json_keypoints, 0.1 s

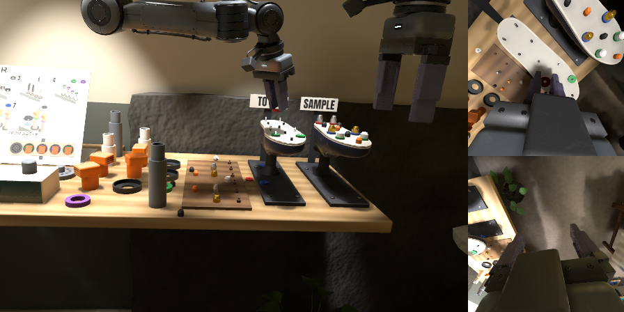R 525 -101 285, 0 0 -100, 0 -100 0, 94. L 433 301 228, 29 18 -94, 58 -81 2, 21. Base. Camera 239 -600 345, 10 96 -27, 99 -8 6
{"right": {"points": [524.7, -100.7, 405.5, 524.6, -43.6, 285.5, 524.6, -157.6, 285.4]}, "left": {"points": [398.3, 279.0, 340.8, 444.8, 284.2, 228.3, 420.7, 317.8, 227.6]}, "base": [0.0, 0.0, 0.000]}

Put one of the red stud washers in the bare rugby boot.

{"right": {"points": [524.9, -100.6, 405.5, 524.9, -43.6, 285.5, 524.9, -157.6, 285.6]}, "left": {"points": [409.0, 333.0, 339.1, 457.9, 335.6, 228.0, 441.4, 368.1, 227.5]}}
